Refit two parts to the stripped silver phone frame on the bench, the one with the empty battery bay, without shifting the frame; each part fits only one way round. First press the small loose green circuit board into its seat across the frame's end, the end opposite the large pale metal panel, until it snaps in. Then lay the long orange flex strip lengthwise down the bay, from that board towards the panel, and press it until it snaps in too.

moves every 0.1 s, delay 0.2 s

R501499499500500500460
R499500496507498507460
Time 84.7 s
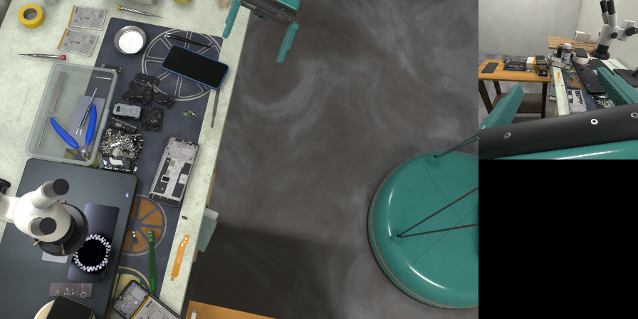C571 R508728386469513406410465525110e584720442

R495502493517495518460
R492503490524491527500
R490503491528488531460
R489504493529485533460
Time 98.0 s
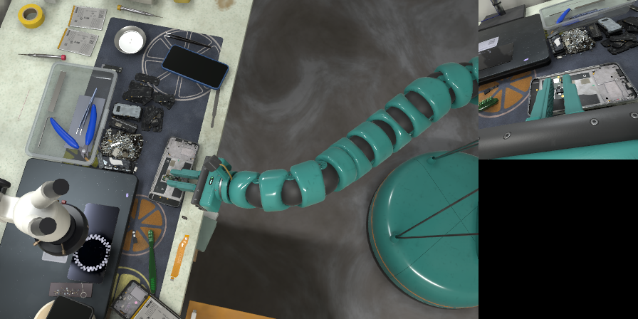C571 R463784332412540525528499596015e568764343

R500503484
R502502491499500500500
hold
R501501500500500499500
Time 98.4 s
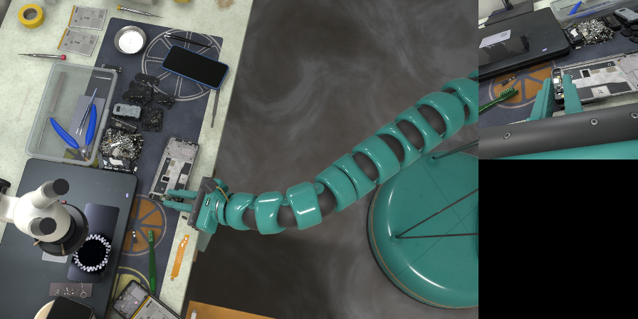C571 R462785324412540526528500596015e568759334

R501500501
hold
R502499500
hold
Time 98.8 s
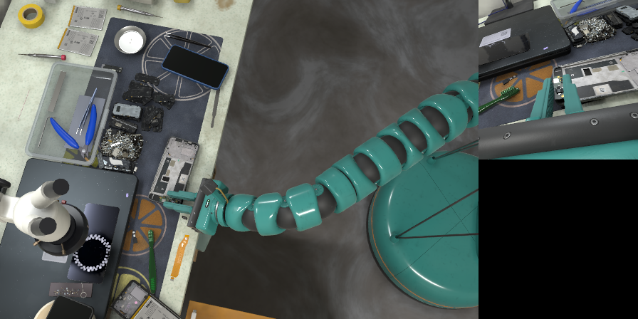C571 R462785324412541525528500596015e568757333

R501499501
R501501501e499511502
R501502501
R501503500e501514500
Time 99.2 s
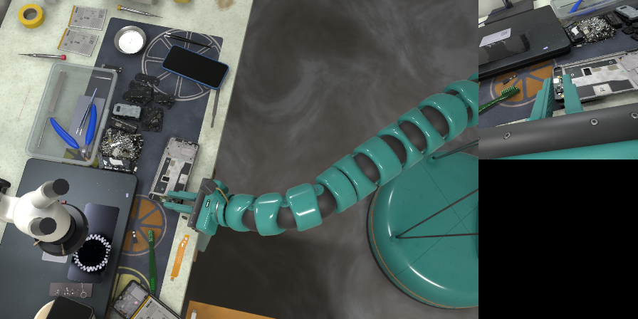C571 R462785324412541525528500596015e568758333

R501501500
Re501512500
Re501511500
Re500509500
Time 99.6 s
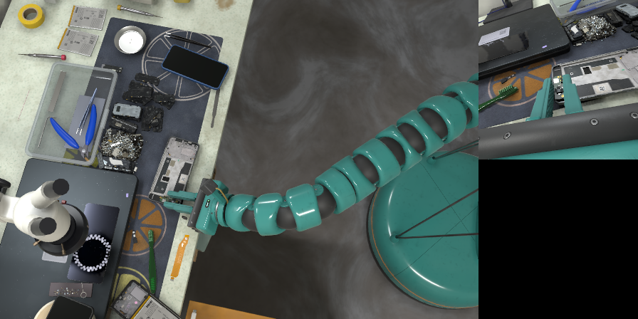C571 R462787324412541526528500596015e568760333

Re500507500
Re500507500
Re500507500
R501499500500500500510
R501499500500500500506e500507500
Re500507501
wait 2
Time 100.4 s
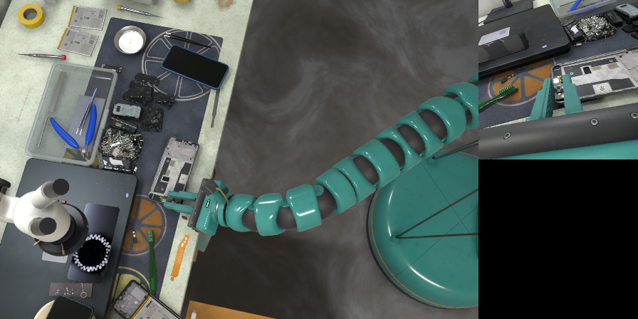C571 R462787324412541525528500596025e568761333

hold
hold
hold
hold
hold
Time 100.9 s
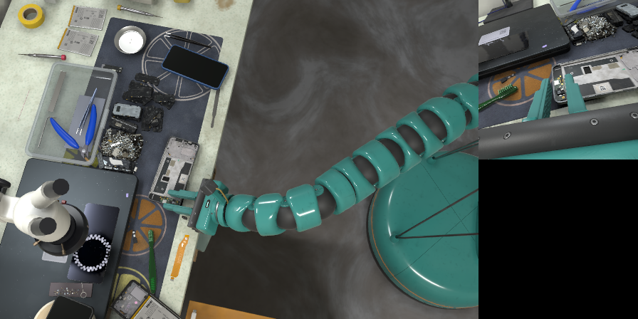C571 R462787324412541525528500596021e568761333

R502499502
hold
hold
hold
R501497501500500499500
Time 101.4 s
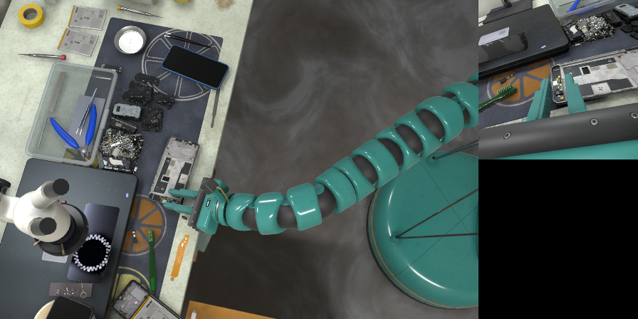C571 R463786324412541525528500596021e568762334

R501495503499500497500
R502495509498500496500
R503497513498500496500e496505514
R502502511499500497500
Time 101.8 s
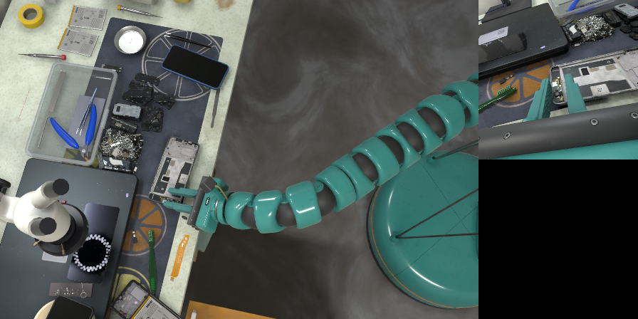C571 R463785326414544525528500596021e568759336

R501503505
R501502501
R502504500
R501504500
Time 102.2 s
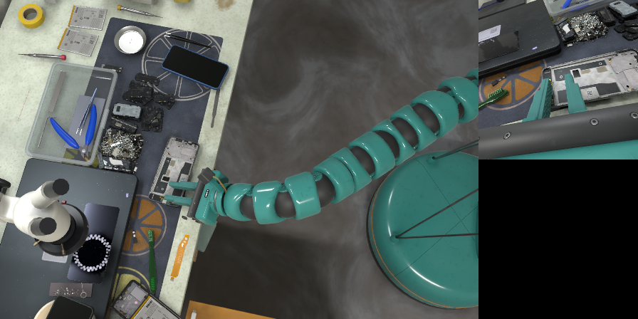C571 R463786329415547525528500596021e567762338

R501504500
hold
hold
hold
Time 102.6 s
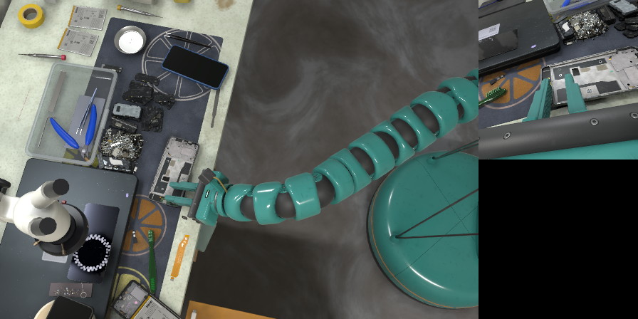C571 R463787329415546525528500596021e567764338

R501503500
R501504499
hold
R501505499
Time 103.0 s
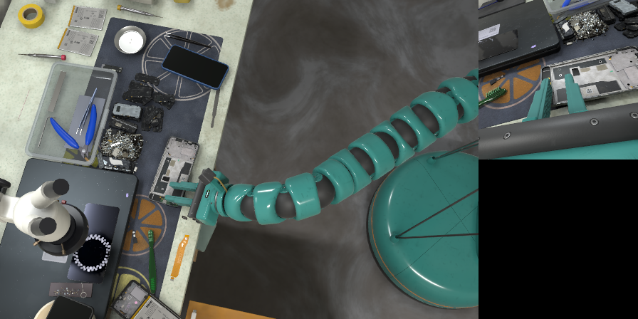C571 R463787329415546525528500596021e567764338

hold
hold
R501500500
R501496500
R501495499
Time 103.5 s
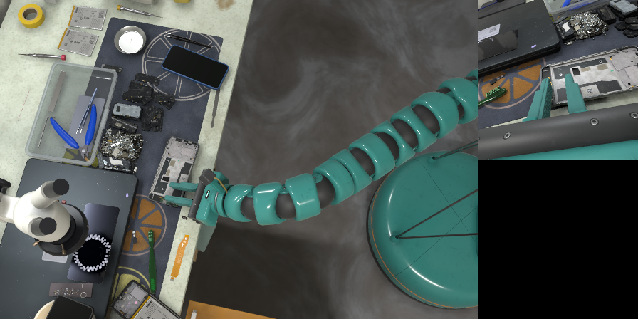C571 R463787328415546525528500596021e567763338

R501495498
R501498498
R501500500
R501502501
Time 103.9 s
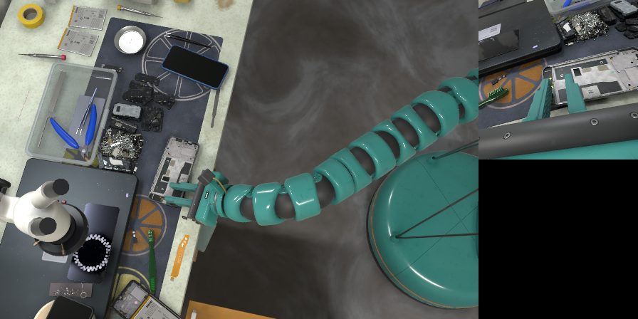C571 R463787328415547525528500596021e567761337

R501502501
R501503500
R501503500
hold
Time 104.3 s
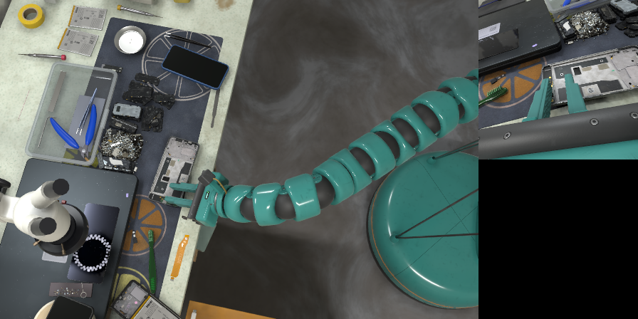C571 R463788328415546525528500596021e567762338

R501503500
hold
hold
R503491489500496499500
R505480477500492499500e503487497
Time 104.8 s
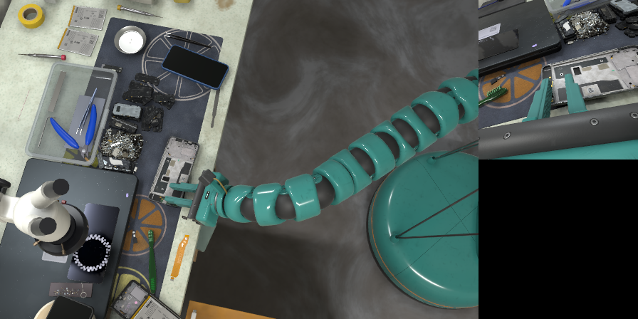C571 R463788328415546525528500596021e567763338

R507480462500487500500
R510493452500484500500
R510505449501482499500
R510505450500483500500
